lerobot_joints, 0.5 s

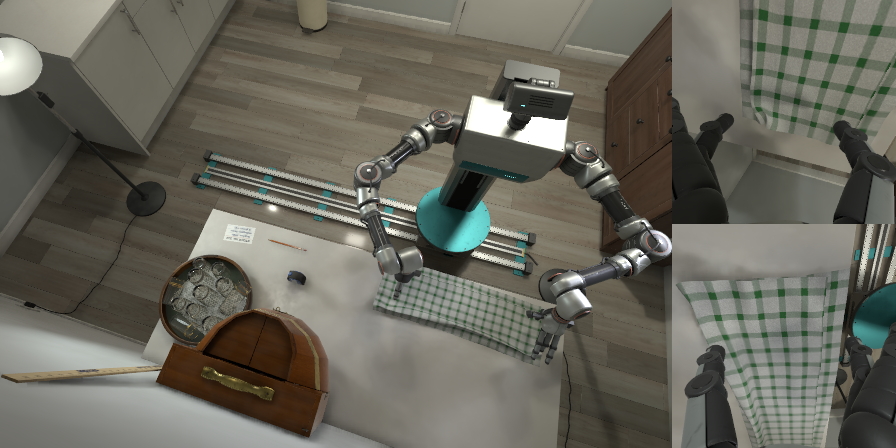R joints 93 37 -93 72 -87 90 35, 639 -242 862, 0 0 -100, -100 0 0, 126, tips 0 -76 145, 23 103 129, 0 74 147, -23 103 129. L joints 89 44 -91 99 77 -80 56, 688 280 860, 26 0 -97, -97 0 -26, 110, tips 0 65 144, 23 -102 129, 0 -63 146, -23 -102 129. Torso joints 563. Base. Camera 1069 -324 2272, -37 -15 -92, -31 95 -3
{"right_j1.pos": 92.8, "right_j2.pos": 36.8, "right_j3.pos": -92.7, "right_j4.pos": 71.7, "right_j5.pos": -87.4, "right_j6.pos": 89.6, "right_j7.pos": 35.1, "right_grip.pos": 100, "right_thumb_x.pos": 0.0, "right_thumb_y.pos": -75.9, "right_thumb_z.pos": 145.1, "right_index_x.pos": 23.0, "right_index_y.pos": 102.9, "right_index_z.pos": 128.9, "right_middle_x.pos": 0.0, "right_middle_y.pos": 74.3, "right_middle_z.pos": 146.6, "right_ring_x.pos": -23.0, "right_ring_y.pos": 102.8, "right_ring_z.pos": 129.0, "left_j1.pos": 89.5, "left_j2.pos": 44.0, "left_j3.pos": -90.8, "left_j4.pos": 98.8, "left_j5.pos": 77.1, "left_j6.pos": -80.2, "left_j7.pos": 55.9, "left_grip.pos": 87, "left_thumb_x.pos": 0.0, "left_thumb_y.pos": 64.5, "left_thumb_z.pos": 144.5, "left_index_x.pos": 23.0, "left_index_y.pos": -102.3, "left_index_z.pos": 129.4, "left_middle_x.pos": 0.0, "left_middle_y.pos": -62.7, "left_middle_z.pos": 146.4, "left_ring_x.pos": -23.0, "left_ring_y.pos": -102.4, "left_ring_z.pos": 129.2, "t1.pos": 563.3, "forward.pos": 0.0, "left.pos": 0.0, "turn_left.pos": 0.0}

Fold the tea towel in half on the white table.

{"right_j1.pos": 92.4, "right_j2.pos": 41.9, "right_j3.pos": -93.6, "right_j4.pos": 82.0, "right_j5.pos": -87.7, "right_j6.pos": 88.2, "right_j7.pos": 40.2, "right_grip.pos": 100, "right_thumb_x.pos": 0.0, "right_thumb_y.pos": -75.9, "right_thumb_z.pos": 144.5, "right_index_x.pos": 23.0, "right_index_y.pos": 103.1, "right_index_z.pos": 129.3, "right_middle_x.pos": 0.0, "right_middle_y.pos": 74.2, "right_middle_z.pos": 146.7, "right_ring_x.pos": -23.0, "right_ring_y.pos": 103.0, "right_ring_z.pos": 129.4, "left_j1.pos": 88.9, "left_j2.pos": 44.8, "left_j3.pos": -90.8, "left_j4.pos": 98.9, "left_j5.pos": 76.8, "left_j6.pos": -79.6, "left_j7.pos": 55.3, "left_grip.pos": 87, "left_thumb_x.pos": 0.0, "left_thumb_y.pos": 65.0, "left_thumb_z.pos": 144.9, "left_index_x.pos": 23.0, "left_index_y.pos": -102.5, "left_index_z.pos": 129.2, "left_middle_x.pos": 0.0, "left_middle_y.pos": -62.7, "left_middle_z.pos": 147.1, "left_ring_x.pos": -23.0, "left_ring_y.pos": -102.7, "left_ring_z.pos": 128.9, "t1.pos": 562.8, "forward.pos": 0.0, "left.pos": 0.2, "turn_left.pos": 0.0}
